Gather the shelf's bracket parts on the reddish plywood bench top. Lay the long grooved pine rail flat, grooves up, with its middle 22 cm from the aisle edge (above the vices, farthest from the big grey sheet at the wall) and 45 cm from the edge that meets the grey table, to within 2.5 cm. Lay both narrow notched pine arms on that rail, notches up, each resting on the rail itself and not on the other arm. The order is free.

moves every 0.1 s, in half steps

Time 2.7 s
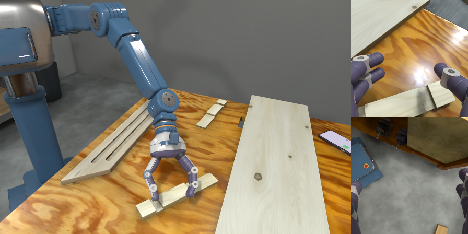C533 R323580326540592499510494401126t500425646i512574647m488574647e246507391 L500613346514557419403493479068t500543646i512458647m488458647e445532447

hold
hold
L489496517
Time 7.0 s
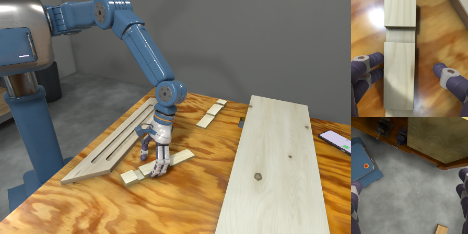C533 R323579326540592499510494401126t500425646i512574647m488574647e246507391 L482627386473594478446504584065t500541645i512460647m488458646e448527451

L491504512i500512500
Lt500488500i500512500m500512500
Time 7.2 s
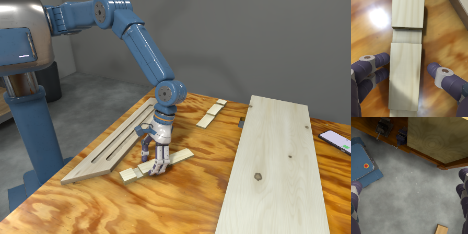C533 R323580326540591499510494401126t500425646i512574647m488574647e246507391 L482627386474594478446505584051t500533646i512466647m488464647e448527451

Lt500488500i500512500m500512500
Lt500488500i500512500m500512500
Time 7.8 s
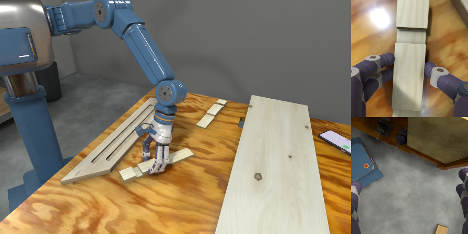C533 R323579326540592499510494401126t500425646i512574647m488574647e246507391 L482627385474594478446505584037t500527646i512473647m488473647e448527452

L489504513t500483495i500512497m500508498
L489496513m500509498
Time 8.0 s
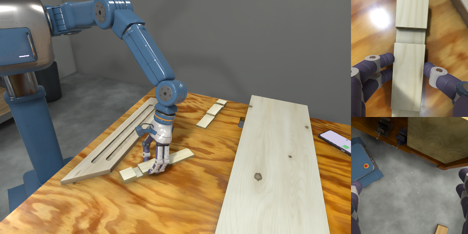C533 R323580326540592499510494401126t500425646i512574647m488574647e246507391 L483627385474594478446505584036t500525646i512473647m488472647e448527451

L489484513t500485495
L489470513
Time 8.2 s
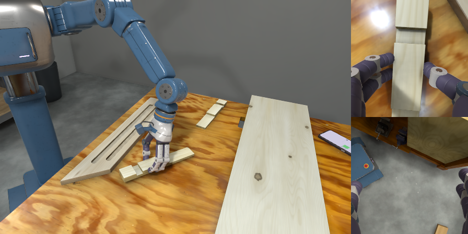C533 R323580326540592499510494401126t500425646i512574647m488574647e246507391 L483625385474594478446505584036t500525646i512473647m488472647e448526452

L486458512501498502500m500510497
L470450512500490500500
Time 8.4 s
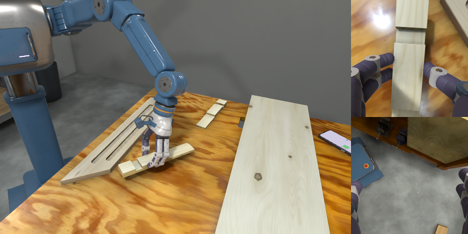C533 R323580326540592499510494401126t500425646i512574647m488574647e246507391 L482619385474594477445505583036t500525646i512472647m488472647e447522453

L448454517500480500500
L432462517500472500500
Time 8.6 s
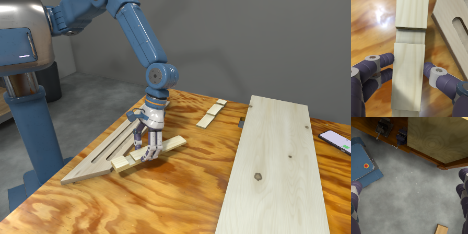C533 R323580326540592499510494401126t500425646i512574647m488574647e246507391 L475615387476594475438505578036t500525646i512472647m488472646e445513455

L426474515500470500500
L423484517500468500500
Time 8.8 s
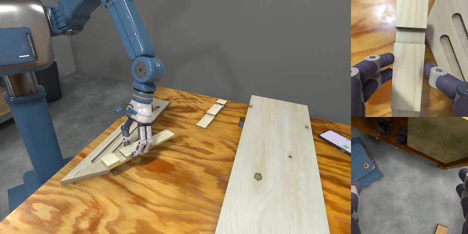C533 R323579326540592499510494401126t500425646i512574647m488574647e246507391 L467613388480594472429505570036t500525646i512472647m488472646e441505457

L423492517498468501500
L423500517499468503500
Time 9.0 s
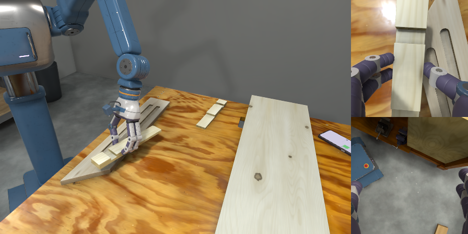C533 R323580326540592499510494401126t500425646i512574647m488574647e246507391 L459613390483594470421505561036t500525646i512472647m488472646e436498458

L425504516499468503500
L433508514498472501500
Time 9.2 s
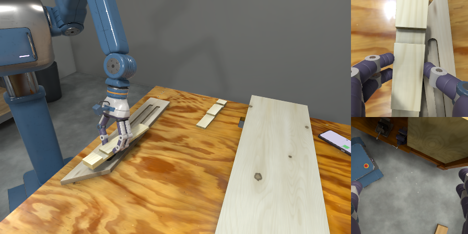C533 R323579326540592499510494401126t500425646i512574647m488574647e246507391 L453613391486594468415505553036t500525646i512472647m488472646e430494456

L440512512501476502500
L457516510501482502500
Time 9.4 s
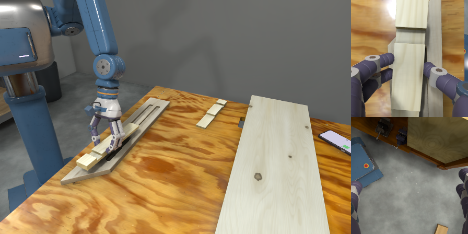C533 R323579326540592499510494401126t500425646i512574647m488574647e246507391 L446615392489594468410505543036t500525646i512472647m488472646e425492454

L473518508499488503500
L485512506
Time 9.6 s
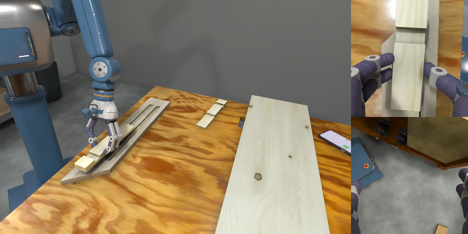C533 R323580326540592499510494401126t500425646i512574647m488574647e246507391 L444617392490594467408504540036t500525646i512472647m488472646e422493452

L493502504498498501500
hold
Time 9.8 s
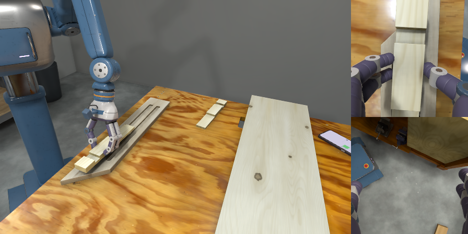C533 R323580326540592499510494401126t500425646i512574647m488574647e246507391 L444617392490594467408504539036t500525646i512472647m488472646e422493452

L493498504
L493502504
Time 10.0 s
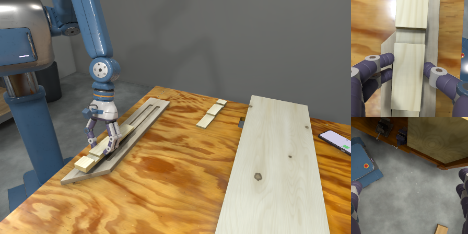C533 R323579326540592499510494401126t500425646i512574647m488574647e246507391 L444617392490594467408504539036t500525646i512472647m488472646e422493452

L491510505500498500500
L491518505500494500500
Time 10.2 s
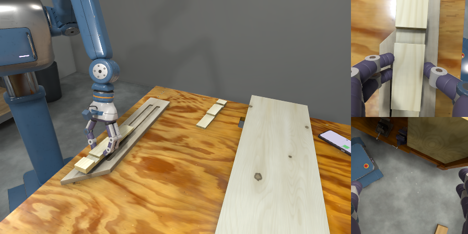C533 R323579326540592499510494401126t500425646i512574647m488574647e246507391 L444619393491594467408504538036t500525646i512472647m488472646e422493452

L492520507498494501500
L492518507498496501500
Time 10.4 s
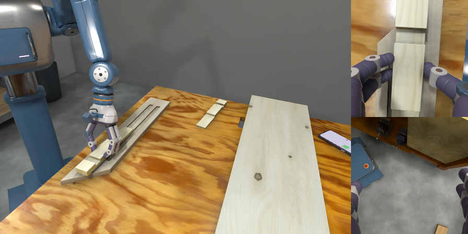C533 R323580326540592499510494401126t500425646i512574647m488574647e246507391 L444621393491594467407504536036t500525646i512472647m488472646e422495450

L492514507
L491510505
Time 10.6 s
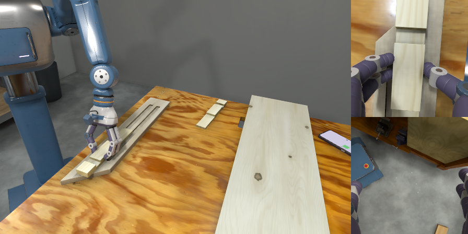C533 R323580326540592499510494401126t500425646i512574647m488574647e246507391 L444622393491594467407504535036t500525646i512472647m488472646e423496450

hold
hold
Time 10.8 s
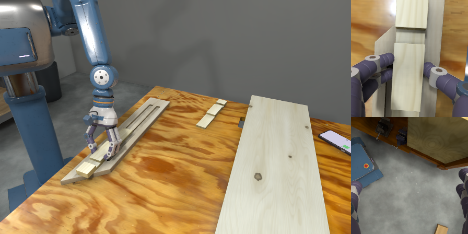C533 R323579326540592499510494401126t500425646i512574647m488574647e246507391 L444623393491594467407504535036t500525646i512472647m488472646e423496449

hold
hold
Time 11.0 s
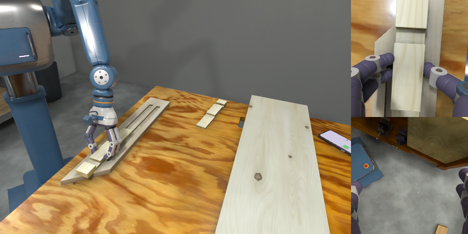C533 R323580326540592499510494401126t500425646i512574647m488574647e246507391 L444623393491594467407504535036t500525646i512472647m488472646e423496449

hold
hold
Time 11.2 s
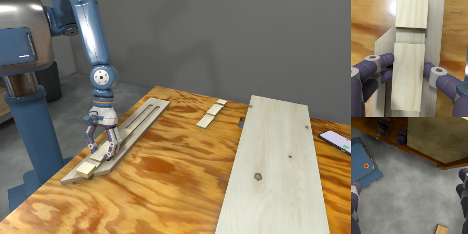C533 R323580326540592499510494401126t500425646i512574647m488574647e246507391 L444623393491594467407504535036t500525646i512472647m488472646e423496449

L493502504
hold
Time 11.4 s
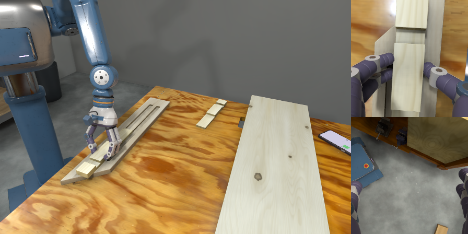C533 R323580326540592499510494401126t500425646i512574647m488574647e246507391 L444623393491594467407504535036t500525646i512472647m488472646e423496449

hold
L493500504t500489497i500510498m500507499
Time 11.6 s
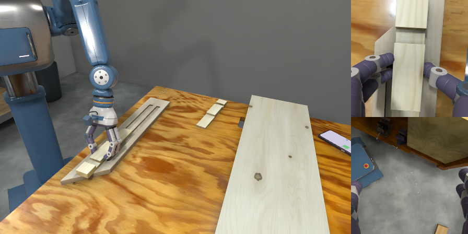C533 R323579326540592499510494401126t500425646i512574647m488574647e246507391 L444623393491594467407504535036t500525646i512472647m488472646e423496449

Lt500496499i500503499m500503499
Lt500501500i500499500m500499500
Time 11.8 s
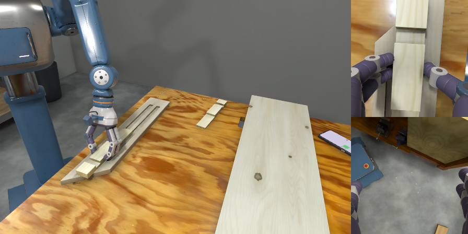C533 R323580326540592499510494401126t500425646i512574647m488574647e246507391 L444623393491594467407504535036t500525646i512472647m488472646e423496449

L493498504t500503500i500497500m500497500
L493488504t500505500i500495500m500495500
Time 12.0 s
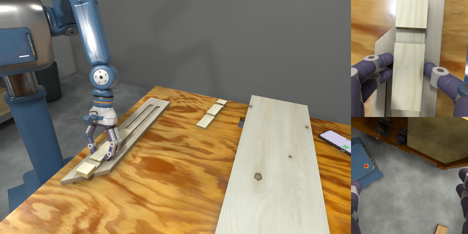C533 R323580326540592499510494401126t500425646i512574647m488574647e246507391 L444622392491594467407504535040t500528646i512470647m488470646e423496449

L494476506t500519499i500483499m500483500
L496464514t500529499i500474499m500473500
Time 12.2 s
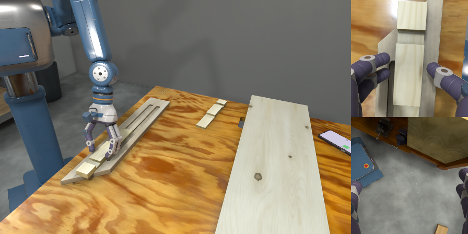C533 R323580326540592499510494401126t500425646i512574647m488574647e246507391 L444619393491594467407504535058t500537646i512462647m488462647e422494451

L503456526t500536499i500468499m500468500
L519458551498500501500t500532500i500473501m500470500
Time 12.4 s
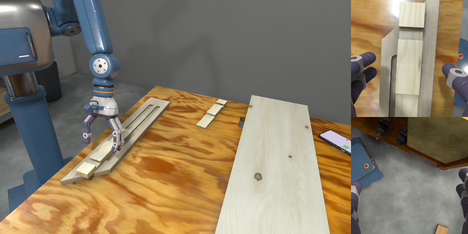C533 R323580326540592499510494401126t500425646i512574647m488574647e246507391 L445614396491594466407504536101t500560646i512442647m488441647e422491454

L532468578
L537482593496502502500t500509500i500490500m500490499
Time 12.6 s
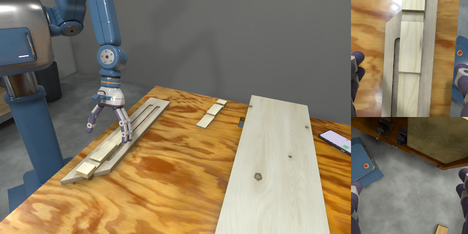C533 R323580325540591499510494401126t500425646i512574647m488574647e246507391 L448611403491593466407504536125t500572646i512432647m488429647e430487465

L540494599499502503500t500504499i500494499
L540506599502500504500t500501500
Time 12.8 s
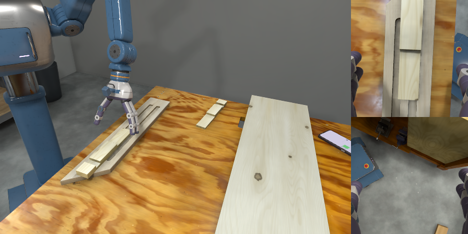C533 R323579326540592499510494401126t500425646i512574647m488574647e246507391 L452611412489593464407503537126t500574646i512428647m488427647e441488480

L534514591504500503500
L525522575503502501500
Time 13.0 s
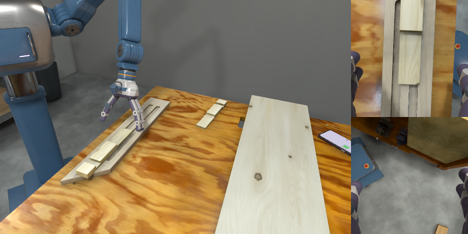C533 R323579326540592499510494401126t500425646i512574647m488574647e246507391 L456613422487592464407501538126t500575646i512426647m488426646e450492493

L516526558
L507516542504500500500
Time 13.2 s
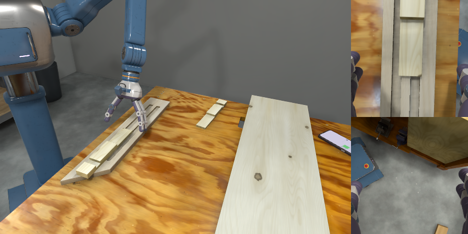C533 R323579326540592499510494401126t500425646i512574647m488574647e246507391 L457615424486592464408501538126t500575646i512426647m488426646e455497500

hold
hold
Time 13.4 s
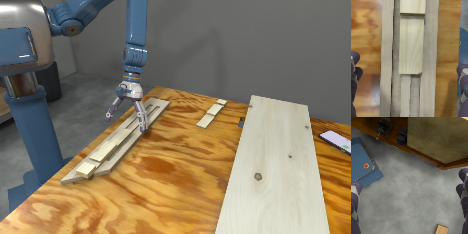C533 R323580326540592499510494401126t500425646i512574647m488574647e246507391 L458616425486592465408500538126t500575646i512426647m488426646e456498500

L496496523
hold
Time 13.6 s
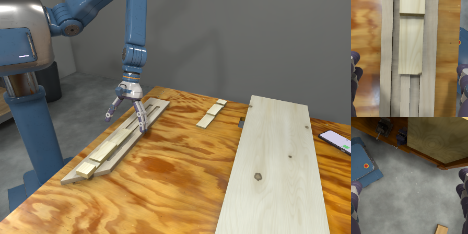C533 R323580326540592499510494401126t500425646i512574647m488574647e246507391 L457616425486593465408500538126t500575646i512426647m488426646e456498500

hold
L499496523
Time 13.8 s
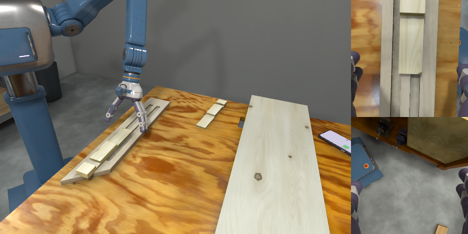C533 R323579326540592499510494401126t500425646i512574647m488574647e246507391 L458616425486593465408500538126t500575646i512426647m488426646e455498500

L498496526
hold
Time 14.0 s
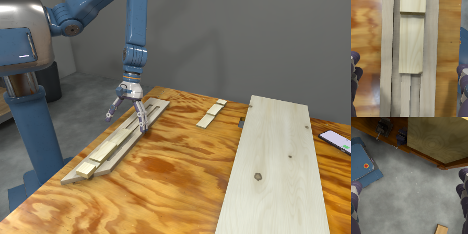C533 R323580326540592499510494401126t500425646i512574647m488574647e246507391 L458616425486593465407500538126t500575646i512426647m488426646e456499501

L497494524
hold
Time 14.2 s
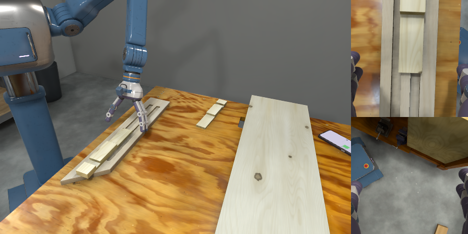C533 R323579326540592499510494401126t500425646i512574647m488574647e246507391 L458616426486593465407500538126t500575646i512426647m488426646e456499501

hold
L496506523501500497500
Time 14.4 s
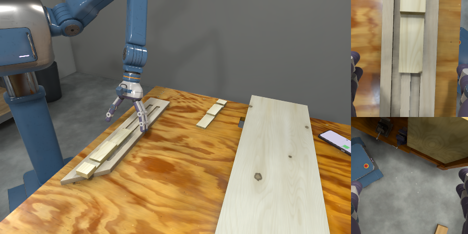C533 R323579326540592499510494401126t500425646i512574647m488574647e246507391 L458617425486593465407501538126t500575646i512426647m488426646e456499501

L496520523
L497528524499498498500
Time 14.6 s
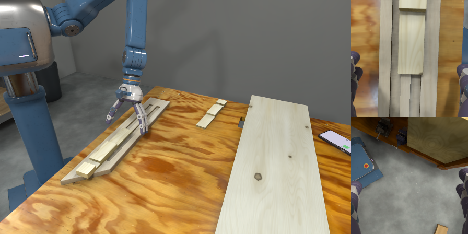C533 R323579326540592499510494401126t500425646i512574647m488574647e246507391 L458620425487593465407501538126t500575646i512426647m488426646e456499499

L499530523
L499524523
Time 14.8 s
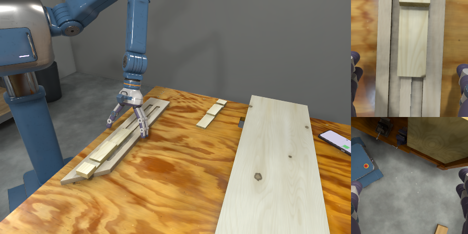C533 R323580326540592499510494401126t500425646i512574647m488574647e246507391 L458624425487593464407501537126t500575646i512426647m488426646e457501496

L497516524
L497508524
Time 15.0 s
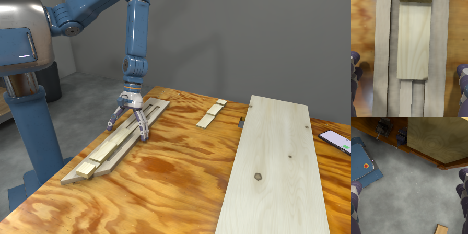C533 R323580326540592499510494401126t500425646i512574647m488574647e246507391 L458626425487593464407501537126t500575646i512426647m488426646e458502493

L498502526
L498496526
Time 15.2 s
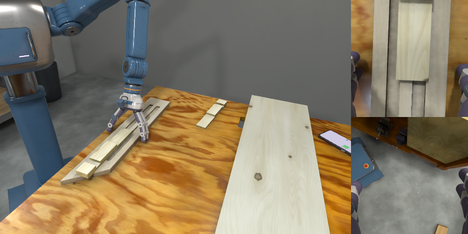C533 R323580326540592499510494401126t500425646i512574647m488574647e246507391 L458627425487593464407501537126t500575646i512426647m488426646e458503492

hold
hold
hold
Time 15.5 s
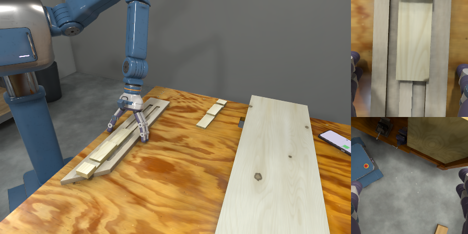C533 R323580326540592499510494401126t500425646i512574647m488574647e246507391 L458627425487592464407501537126t500575646i512426647m488426646e458503492

hold
hold
L497488527
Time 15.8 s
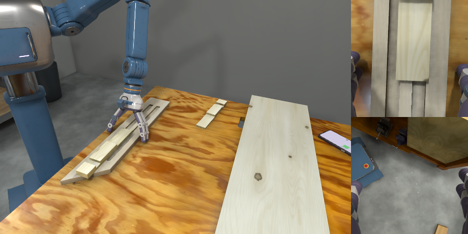C533 R323580326540592499510494401126t500425646i512574647m488574647e246507391 L458627425487592464407501537126t500575646i512426647m488426646e458503492

hold
hold
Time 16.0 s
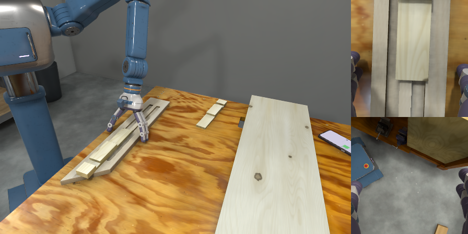C533 R323580326540592499510494401126t500425646i512574647m488574647e246507391 L458627425487592464407501537126t500575646i512426647m488426646e458503492

L497490527
hold
